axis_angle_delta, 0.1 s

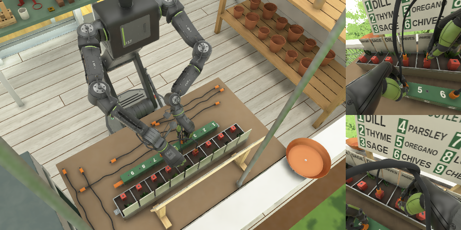R 703 -122 914, -5 43 -90, 100 7 -3, 0, tips 15 36 124, 16 57 125, 6 44 71, -10 40 63, -21 39 57. L 611 -51 868, 23 -35 -91, -85 -53 -1, 1, tips 15 -34 124, 17 -56 125, 6 -43 72, -10 -40 64, -21 -39 57. Base. Camera 1137 -503 2206, -43 31 -85, 55 83 3

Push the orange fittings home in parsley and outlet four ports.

right position: -0.1 0.0 -0.2; thumb: 0.6 3.8 -2.1; index: 0.8 -3.5 -2.2; middle: 0.0 0.0 -0.2; ring: 0.0 0.0 -0.2; little: 0.1 0.1 -0.2
left position: -0.1 0.0 -0.3; gripper: 0.0; thumb: 0.5 -3.7 -1.8; index: 0.6 3.3 -1.9; middle: 0.0 0.0 -0.3; ring: 0.0 0.0 -0.3; little: 0.1 -0.1 -0.2
base: 0.0 0.0 0.0
